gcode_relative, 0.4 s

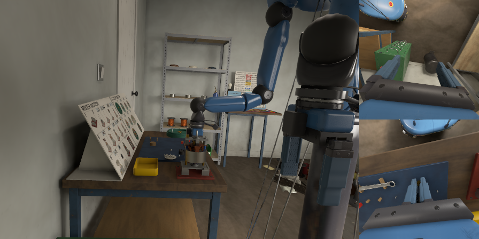R 425 -174 25, 0 0 -100, 2 100 0, 10. L 345 510 201, 0 0 -100, 0 100 0, 94. Base. Camera 589 849 350, -8 -98 -16, -100 7 6

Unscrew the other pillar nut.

T1 G91 G1 X0.0 Y0.0 Z0.0 A0.0 B0.0 C0.0 S24.0
